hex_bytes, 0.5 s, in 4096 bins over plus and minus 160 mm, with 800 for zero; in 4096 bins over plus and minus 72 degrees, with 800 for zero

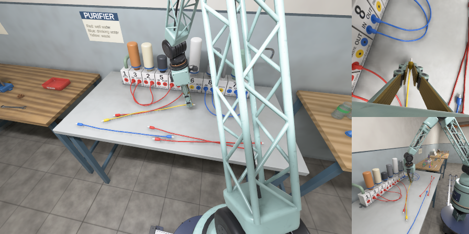R 79 589 719, 26 97 0, -2 1 -100, 15. Base. Head -24 45. Camera 651, 0 70 71, 100 0 0

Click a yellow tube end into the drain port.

B8A6F76358A7805577FFF800800800800800
